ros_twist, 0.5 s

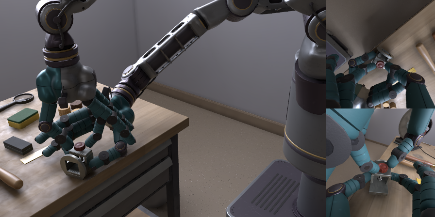R 446 828 839, -25 90 -34, 92 33 19, 56, tips 0 -45 223, 37 124 232, 0 39 224, -37 124 232. L 445 829 900, 0 0 -100, 63 78 0, 30, tips 0 29 232, 37 -146 220, 0 -29 234, -37 -146 222. Camera -296 1253 1423, 61 -64 -47, -74 -67 -5

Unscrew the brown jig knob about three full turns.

right_twist: {linear: {x: 0.000, y: 0.000, z: 0.000}, angular: {x: 0.00, y: 0.00, z: 0.00}}
right_gripper: {position: 0.041}
right_thumb: {thumb_x: 0.000, thumb_y: 0.000, thumb_z: 0.000}
right_index: {index_x: 0.000, index_y: 0.000, index_z: 0.000}
right_middle: {middle_x: 0.000, middle_y: 0.000, middle_z: 0.000}
right_ring: {ring_x: 0.000, ring_y: 0.000, ring_z: 0.000}
left_twist: {linear: {x: 0.000, y: 0.000, z: -0.002}, angular: {x: -0.01, y: 0.00, z: -1.93}}
left_gripper: {position: 0.031}
left_thumb: {thumb_x: 0.000, thumb_y: 0.002, thumb_z: 0.000}
left_index: {index_x: 0.000, index_y: 0.000, index_z: 0.000}
left_middle: {middle_x: 0.000, middle_y: 0.000, middle_z: 0.000}
left_ring: {ring_x: 0.000, ring_y: 0.000, ring_z: 0.000}
